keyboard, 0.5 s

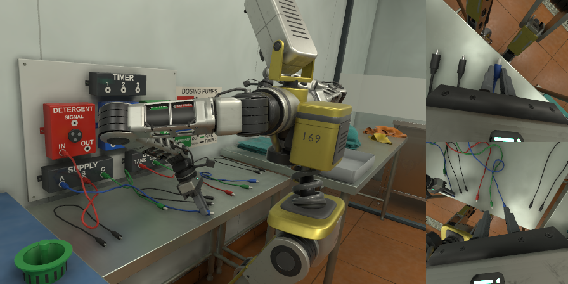R 187 182 1255, -30 93 -21, 16 26 95, 30. L 8 444 880, 49 87 -7, -14 0 -99, 15. Base. Camera 460, 2 24 97, 100 -8 0

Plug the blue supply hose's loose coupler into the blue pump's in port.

L> a1 r56 x14
